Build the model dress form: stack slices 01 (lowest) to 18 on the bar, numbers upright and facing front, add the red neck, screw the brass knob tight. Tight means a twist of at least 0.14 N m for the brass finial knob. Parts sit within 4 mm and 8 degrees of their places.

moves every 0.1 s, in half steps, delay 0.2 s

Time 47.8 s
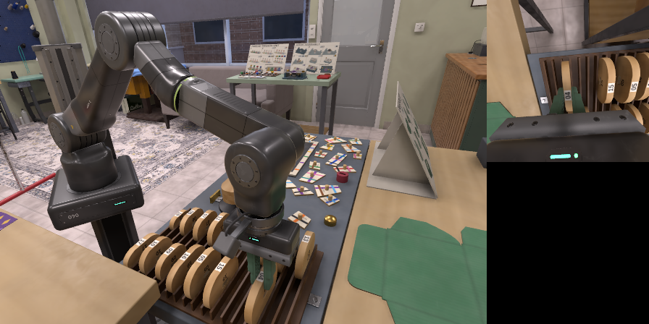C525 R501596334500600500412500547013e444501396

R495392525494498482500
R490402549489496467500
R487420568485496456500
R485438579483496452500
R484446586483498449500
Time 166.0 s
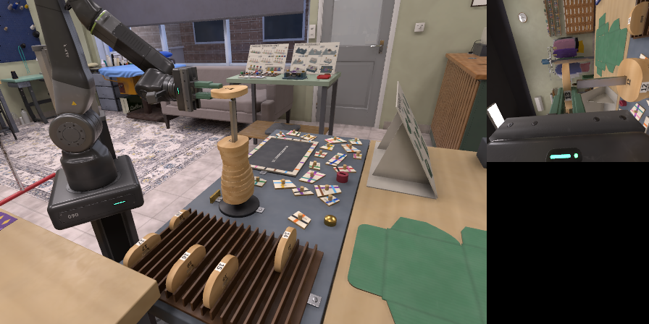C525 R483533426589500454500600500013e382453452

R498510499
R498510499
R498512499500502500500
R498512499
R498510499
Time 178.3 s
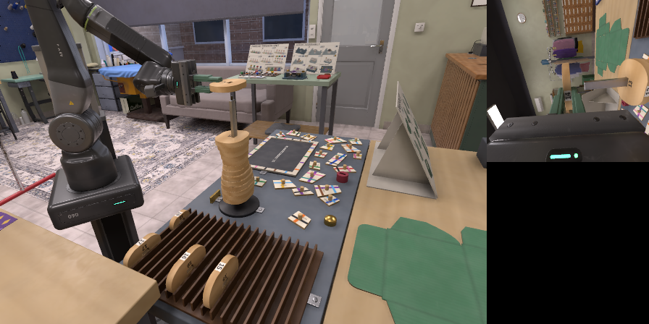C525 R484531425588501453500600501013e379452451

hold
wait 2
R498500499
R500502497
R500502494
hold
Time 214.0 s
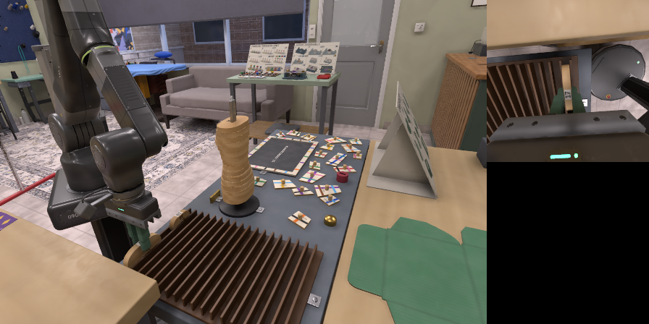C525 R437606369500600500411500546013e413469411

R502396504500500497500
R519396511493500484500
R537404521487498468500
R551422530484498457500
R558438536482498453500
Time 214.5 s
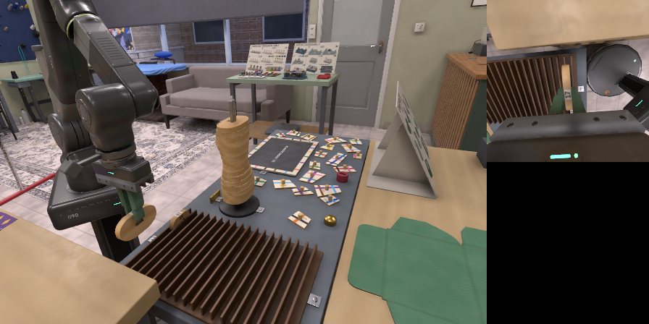C525 R439581370508600497412509546013e394457429

R563446540482498450500
R564446541482498450500
R562442542482498450500
R560436543482498450500
R561428546482500450500
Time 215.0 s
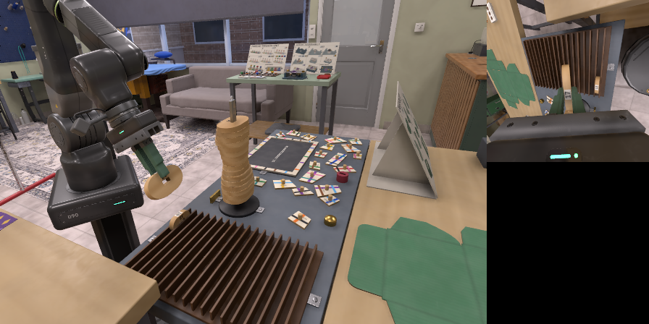C525 R455564380549585481424552540013e378452443

R560420550480500452500
R558414555478498452500
R557408559478498452500
R557406566479502451500
R554410575478504452500
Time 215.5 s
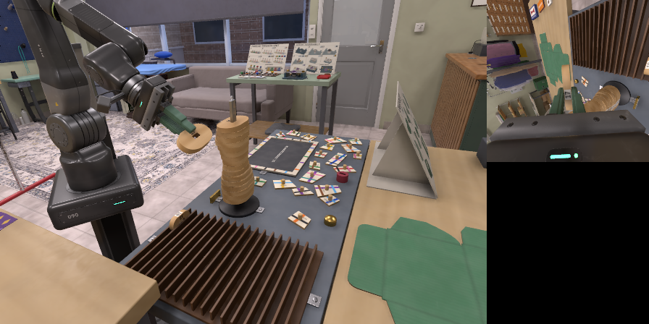C525 R470546392578556470451583528013e367452450

R553426586477506457500
R549448594477508459500
R539482590479510469500
R528512579481510479500
R515532550486506488500
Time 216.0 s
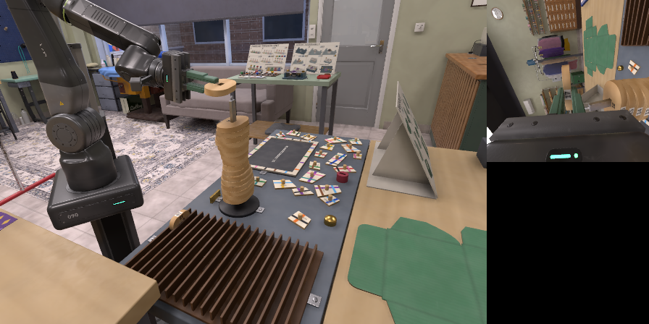C525 R484526415590510457493599508013e369452449

R508538525
R502526507
R499510502
hold
hold
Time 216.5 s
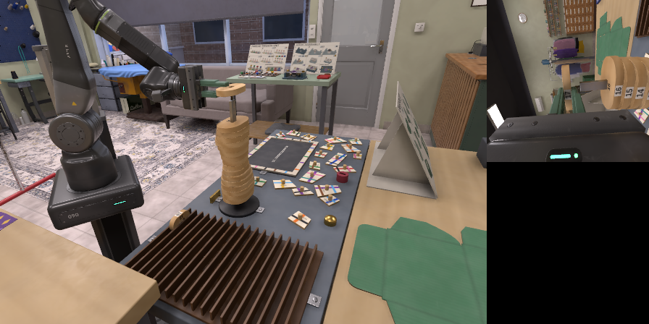C525 R487532424589500454500600500013e384453452

hold
hold
R498500496
R500500494
hold
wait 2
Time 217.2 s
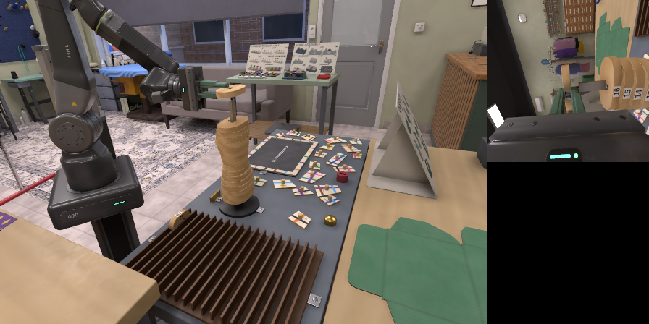C525 R487533424589500454500600501013e385453452

R498502499
R498506499
R498510499
R500510500
R498510499
R497510500
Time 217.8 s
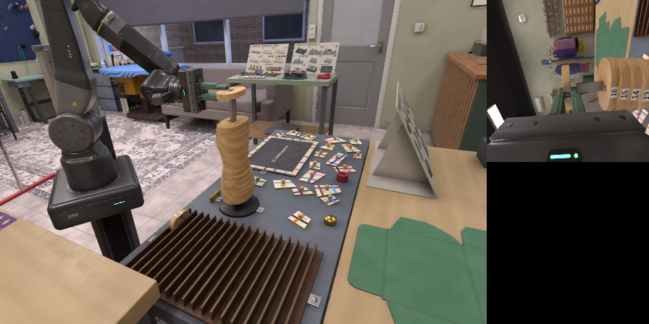C525 R487534424589500454500600501013e387453452

R498512499
R498512499
R498512499
R498510499
R498508499
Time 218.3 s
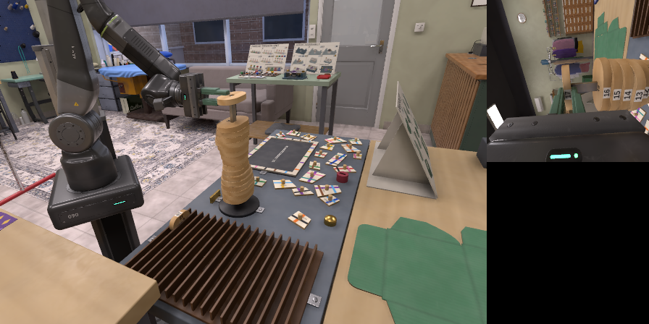C525 R487537424589500454500600501013e391454453

hold
hold
hold
R498518499
R498534499
R498528499
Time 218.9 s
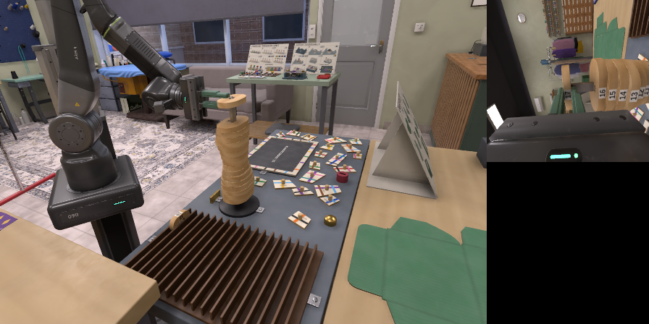C525 R487539424589500454500600501013e393455454

hold
hold
hold
R498498499500500500511
hold
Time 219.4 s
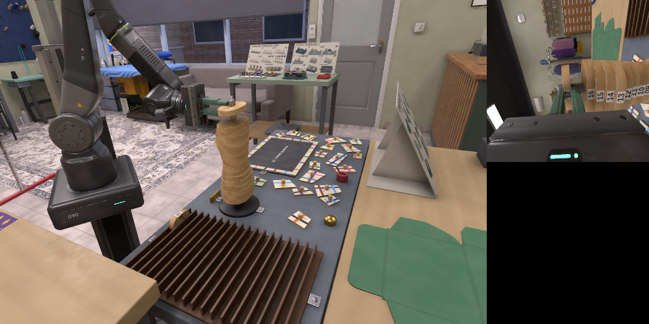C525 R487544424589500454500600501013e400456455

hold
R498500499
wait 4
R494500500
R489502504
R488504505
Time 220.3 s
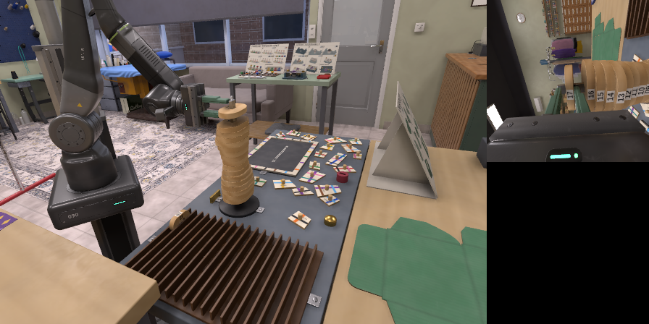C525 R487544424589500454500600501024e400456455

R488504505
R489504504
R489504504
R489504504
R488504505
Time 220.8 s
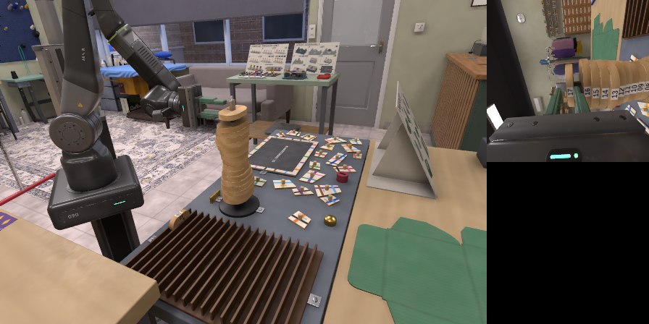C525 R485545425589500454500600501024e400457456

R479500509
R469500508500500503500
R455512491508498512500
R446530470516494521500
R445550456523492532500
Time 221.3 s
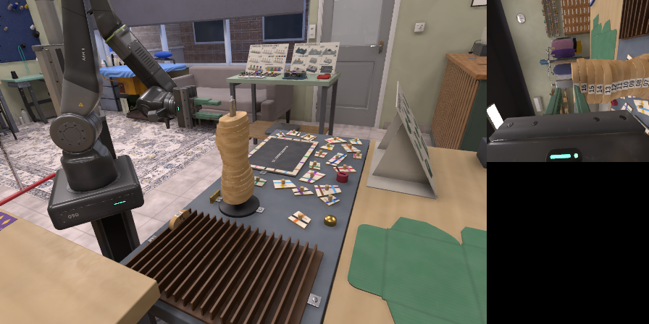C525 R480546427589501454499600501024e398456457

R449568455526490540500
R457578455529490543500
R462582458529490546500
R468582457530494549500
R468578457527496549500
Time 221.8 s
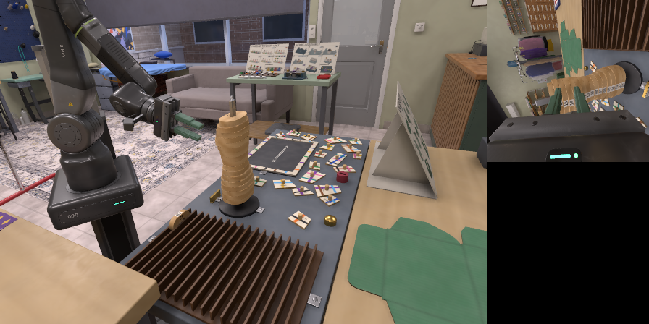C525 R467560417586536464469593519024e382453449

R468574460524498549500
R467568467523498551500
R468562473523500551500
R465560473521500552500
R468558476519502552500
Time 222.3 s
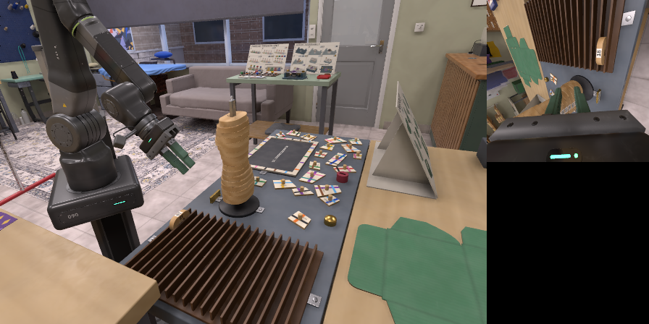C525 R459580407562576481432564536024e387453444

R473552477519502552500
R478546479515504550500
R485542477512504544500
R491542479507502535500
R497540482505502525500
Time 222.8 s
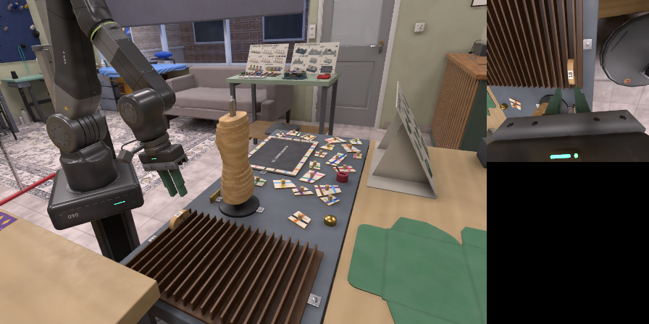C525 R452594401520598496413519545024e404458435

R499526492502502513500
R500510497
hold
R497498500
hold
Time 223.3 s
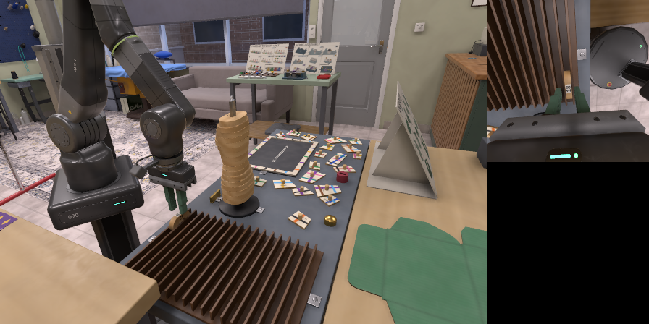C525 R452603397500600500412500547024e416465429

hold
R499498502
R497498503
hold
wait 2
R498512499
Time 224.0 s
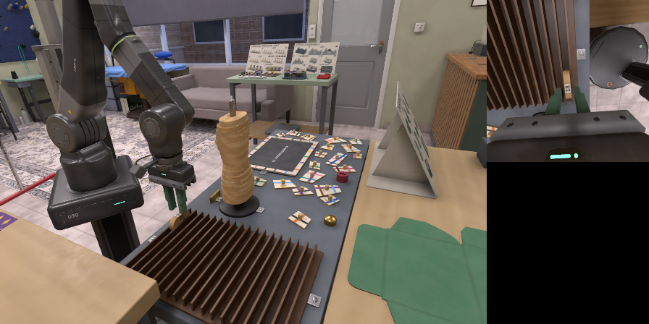C525 R451603397500600500412500547024e416464429

R498524499
R500528500
R500522500
R497512500
R497504500
hold
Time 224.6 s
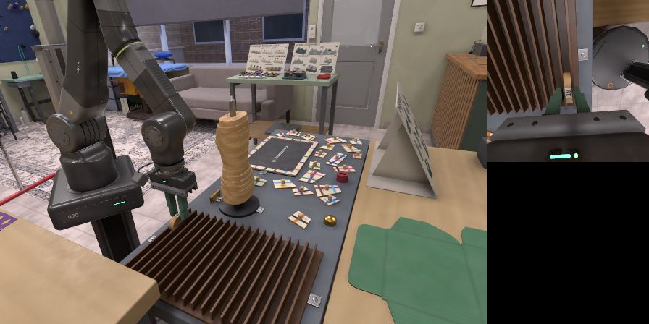C525 R452608397500600500412500547024e421467427

hold
R499498502500500500476
hold
hold
R498500499
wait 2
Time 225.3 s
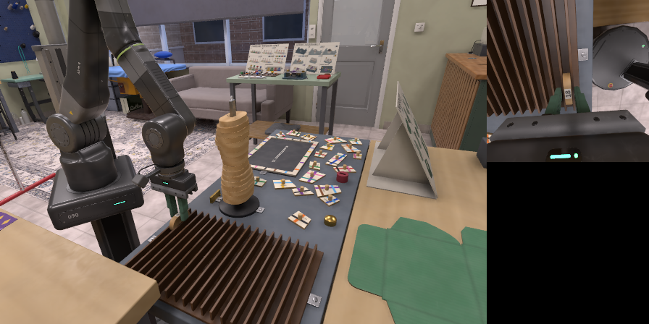C525 R451608397500600500412500547021e421468427

hold
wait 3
R497466500
R497432500
R497406500
R503398500500500497500
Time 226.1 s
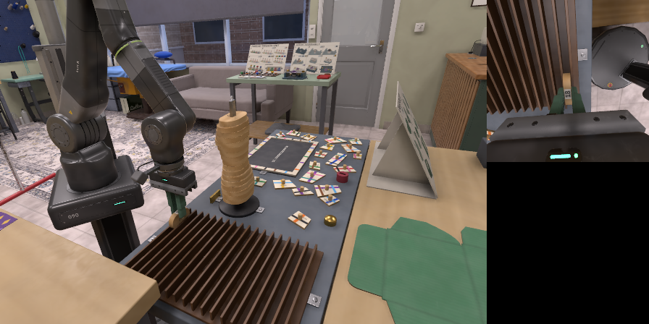C525 R451602397500600500412500547013e415464430

R518410494493498481500
R535430490487496463500
R545444491485496453500
R547444490485496450500
R546434492486496449500
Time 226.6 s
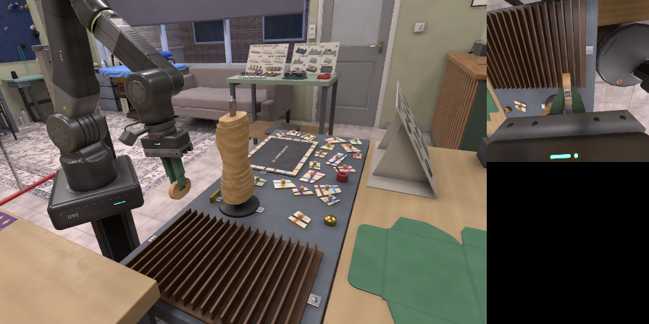C525 R457581396519598494413519545013e398456437

R543420492486498449500
R539408494486500449500
R538402498483500449500
R539400504482500450500
R538400511480502452500
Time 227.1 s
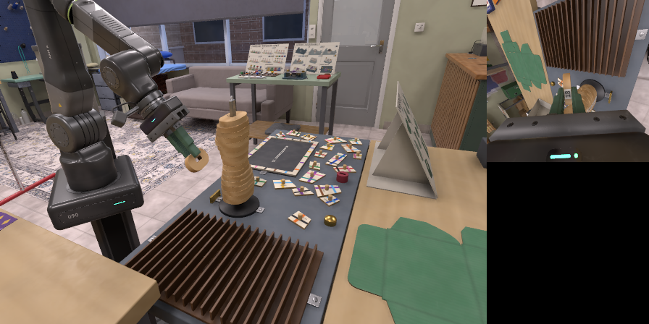C525 R470558394564574481434566537013e377452446

R537406518478504452500
R535414524475506452500
R534422534473508454500
R534432547472510455500
R534446568472510458500
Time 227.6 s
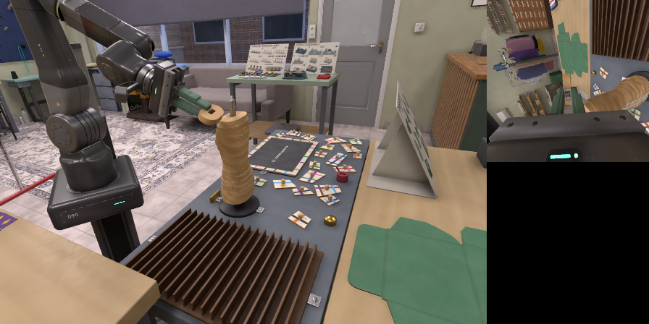C525 R478537398586539468467592523013e366452450

R533460585474510462500
R527484591479508472500
R523508585485506484500
R516530558491504495500
R509538529496500499500
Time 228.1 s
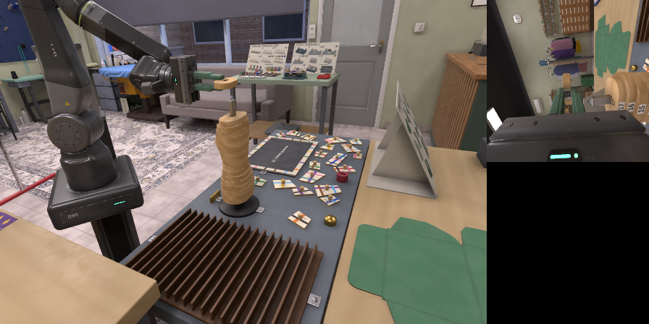C525 R486527420589501454500600502013e377452450

R502526510
hold
hold
hold
hold
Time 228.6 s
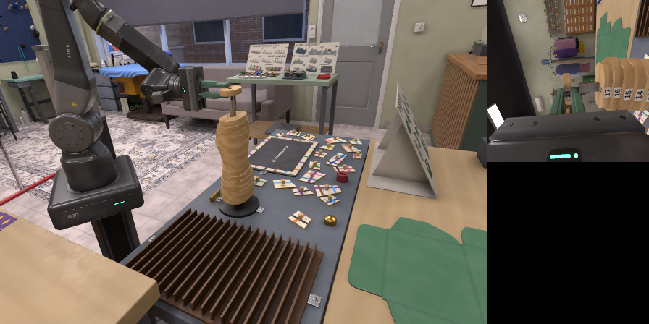C525 R487532424589500454500600500013e385453452

hold
R500500497
hold
hold
R500500500
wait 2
R498502499
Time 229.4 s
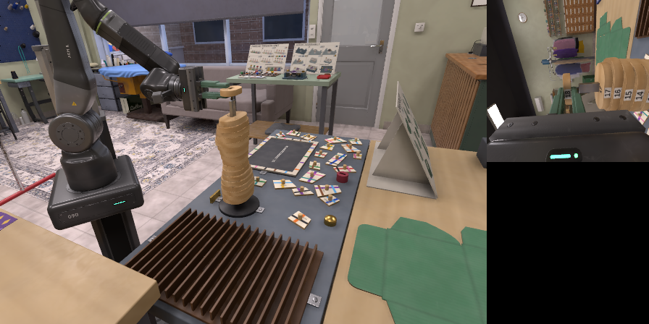C525 R488533423589500454500600500013e385453452

R497506497
R498508499
R498510499
R498510499
R498510499
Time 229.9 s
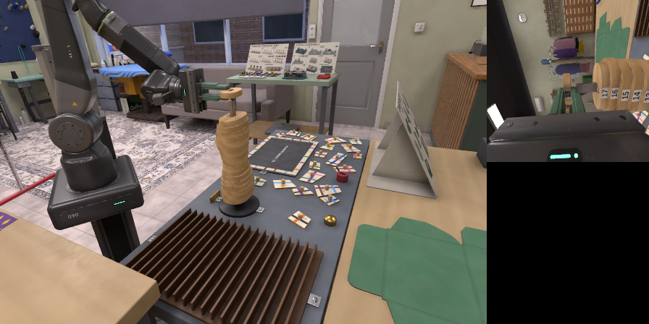C525 R488534423589500454500600500013e388454452

R498512499
R498512499
R498510499
R498510499
R498508499
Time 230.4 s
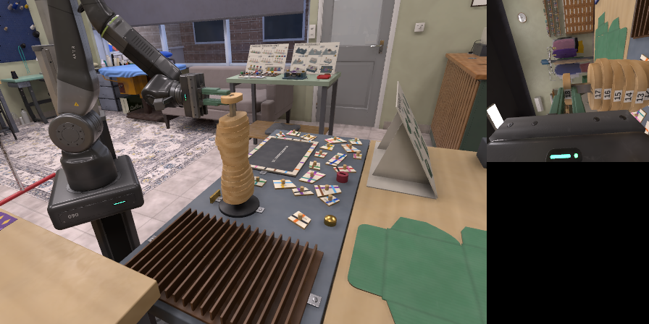C525 R488537423589500454500600500013e392454453

R498504499
hold
hold
R498506499
R498512499
R498510499
